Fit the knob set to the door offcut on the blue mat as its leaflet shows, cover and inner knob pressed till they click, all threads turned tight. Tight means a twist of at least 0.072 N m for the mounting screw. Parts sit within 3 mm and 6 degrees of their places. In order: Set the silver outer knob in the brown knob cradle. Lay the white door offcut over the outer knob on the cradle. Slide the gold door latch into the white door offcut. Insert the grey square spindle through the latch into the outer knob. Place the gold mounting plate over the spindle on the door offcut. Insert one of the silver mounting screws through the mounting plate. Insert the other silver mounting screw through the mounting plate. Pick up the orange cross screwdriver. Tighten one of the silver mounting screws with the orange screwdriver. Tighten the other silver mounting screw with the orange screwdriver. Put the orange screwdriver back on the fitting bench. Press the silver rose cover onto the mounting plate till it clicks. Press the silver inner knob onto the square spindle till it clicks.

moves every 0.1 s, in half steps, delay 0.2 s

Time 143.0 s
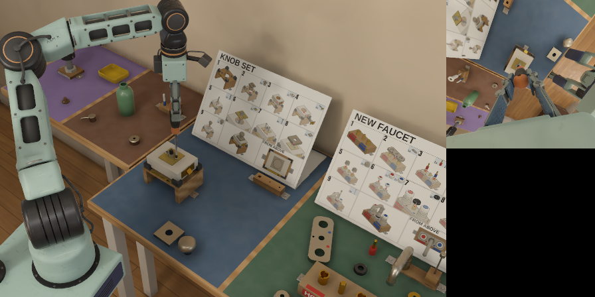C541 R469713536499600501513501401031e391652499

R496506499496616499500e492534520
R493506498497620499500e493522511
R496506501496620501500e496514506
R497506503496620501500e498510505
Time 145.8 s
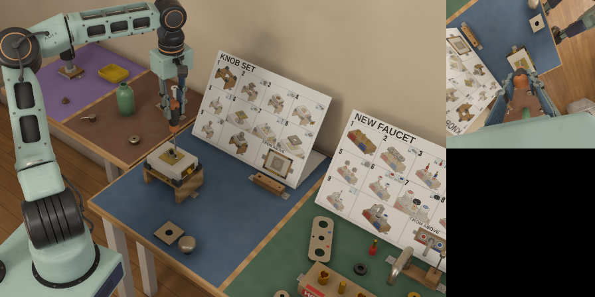C541 R468711535499600500431500428031e392646494

R501500502504382499500
R503500501504382501500
R504498505503382501500
R502498506502382499500
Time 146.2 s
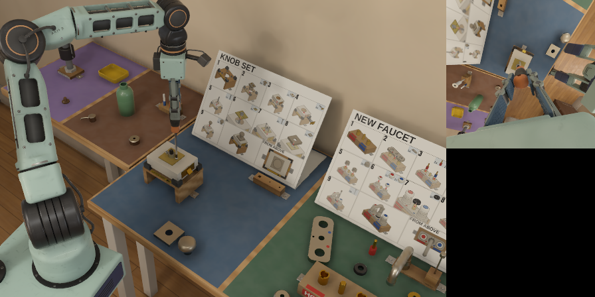C541 R469711536499600500514500401031e398637486

R498500507502382499500
R499500504503384501500e525480476
R499498504503384501500e515490488
R497498503503382501500e503498497
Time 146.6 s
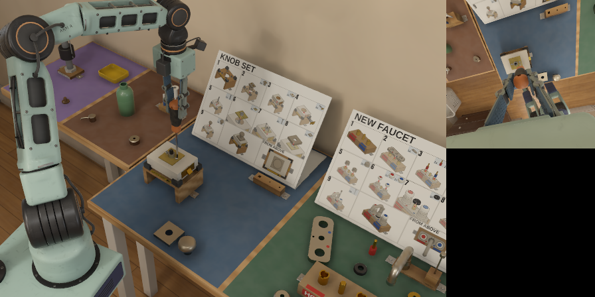C541 R470711537500600500586500449031e404630480

R495500504503382501500e502498499
R496500501503382501500e502498499
R498500501503382501500e498500501
R496498499503382501500e497500499
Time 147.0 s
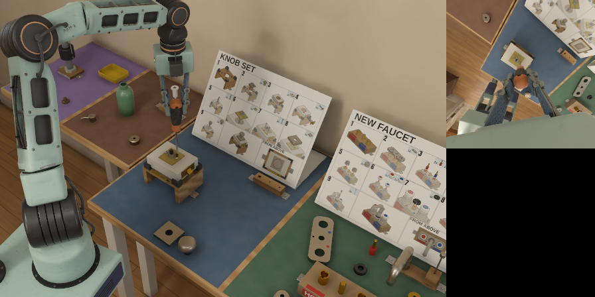C541 R469711538499600500594500535031e406629478

R492500503500384500500e497500499
R494500500500384500500e501496496
R496500499501384502500
R497498492503390501500e521484476
